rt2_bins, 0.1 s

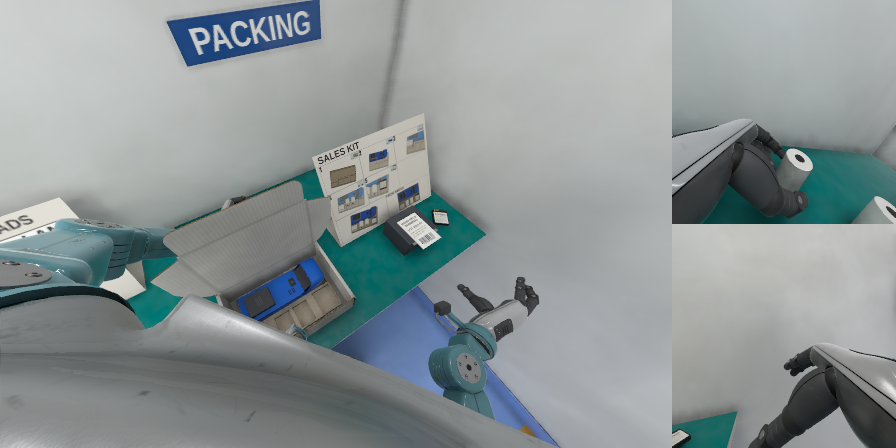R 400 -243 152, 86 -1 -50, 25 -87 43, 96, tips 15 -12 123, 21 106 124, 4 106 125. L 494 472 33, 69 -61 -38, -67 -74 -3, 35, tips 15 -12 124, 15 -81 125, 6 -44 74. Base. Head 20 54. Camera 108 25 649, 55 20 -81, 34 -94 0

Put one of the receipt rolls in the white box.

0 128 128 128 128 128 128 0 128 128 128 128 128 128 128 128 128 128 128 128 128 128 128 161 128 128 128 128 128 128 128 128 128 128 128 128 128 128
